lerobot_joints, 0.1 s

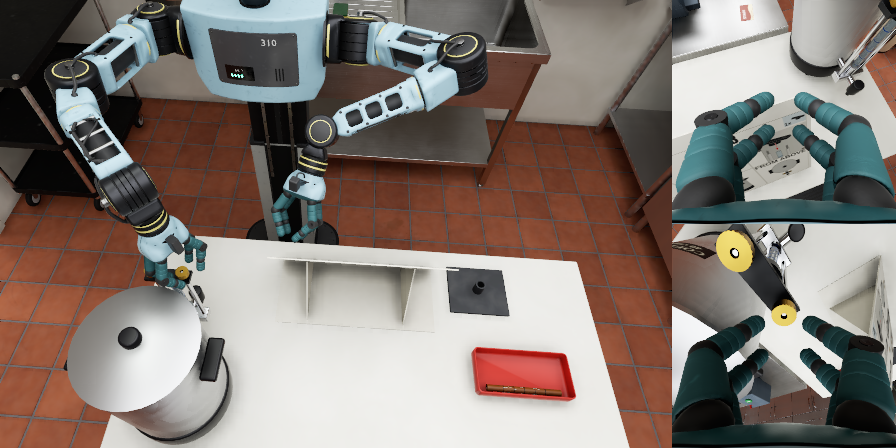R joints 98 19 -95 62 100 -80 -104, 608 -80 1219, 11 17 -98, -83 56 0, 33, tips 19 -25 131, 19 25 131, -19 24 131, -19 -24 131. L joints 118 53 -126 134 -135 51 -10, 491 117 1198, 66 -25 -71, -35 -94 1, 17, tips 19 17 131, 19 -17 131, -19 -17 131, -19 17 131. Torso joints 899. Base. Camera 1007 219 1984, -57 -1 -82, -5 100 3
{"right_j1.pos": 98.1, "right_j2.pos": 19.5, "right_j3.pos": -94.6, "right_j4.pos": 61.8, "right_j5.pos": 100.3, "right_j6.pos": -80.4, "right_j7.pos": -103.9, "right_grip.pos": 30, "right_thumb_x.pos": 19.1, "right_thumb_y.pos": -24.8, "right_thumb_z.pos": 131.3, "right_index_x.pos": 18.6, "right_index_y.pos": 24.6, "right_index_z.pos": 130.7, "right_middle_x.pos": -18.6, "right_middle_y.pos": 24.2, "right_middle_z.pos": 131.1, "right_ring_x.pos": -18.6, "right_ring_y.pos": -24.3, "right_ring_z.pos": 131.0, "left_j1.pos": 118.0, "left_j2.pos": 52.8, "left_j3.pos": -125.6, "left_j4.pos": 133.9, "left_j5.pos": -134.6, "left_j6.pos": 51.0, "left_j7.pos": -9.6, "left_grip.pos": 15, "left_thumb_x.pos": 18.5, "left_thumb_y.pos": 16.9, "left_thumb_z.pos": 130.7, "left_index_x.pos": 18.6, "left_index_y.pos": -16.6, "left_index_z.pos": 130.7, "left_middle_x.pos": -18.6, "left_middle_y.pos": -17.4, "left_middle_z.pos": 130.8, "left_ring_x.pos": -18.6, "left_ring_y.pos": 16.9, "left_ring_z.pos": 130.9, "t1.pos": 898.7, "forward.pos": 0.0, "left.pos": 0.0, "turn_left.pos": 0.0}

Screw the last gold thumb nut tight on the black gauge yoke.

{"right_j1.pos": 94.3, "right_j2.pos": 16.5, "right_j3.pos": -90.4, "right_j4.pos": 54.4, "right_j5.pos": 102.3, "right_j6.pos": -86.1, "right_j7.pos": -144.1, "right_grip.pos": 30, "right_thumb_x.pos": 19.1, "right_thumb_y.pos": -24.7, "right_thumb_z.pos": 131.3, "right_index_x.pos": 18.6, "right_index_y.pos": 25.4, "right_index_z.pos": 131.0, "right_middle_x.pos": -18.6, "right_middle_y.pos": 23.8, "right_middle_z.pos": 130.7, "right_ring_x.pos": -18.6, "right_ring_y.pos": -23.8, "right_ring_z.pos": 130.5, "left_j1.pos": 118.0, "left_j2.pos": 52.8, "left_j3.pos": -125.6, "left_j4.pos": 133.9, "left_j5.pos": -134.6, "left_j6.pos": 51.0, "left_j7.pos": -9.7, "left_grip.pos": 16, "left_thumb_x.pos": 18.5, "left_thumb_y.pos": 16.5, "left_thumb_z.pos": 131.4, "left_index_x.pos": 18.6, "left_index_y.pos": -16.5, "left_index_z.pos": 130.8, "left_middle_x.pos": -18.6, "left_middle_y.pos": -17.4, "left_middle_z.pos": 130.8, "left_ring_x.pos": -18.6, "left_ring_y.pos": 16.8, "left_ring_z.pos": 130.9, "t1.pos": 898.6, "forward.pos": -0.1, "left.pos": 0.1, "turn_left.pos": 0.0}
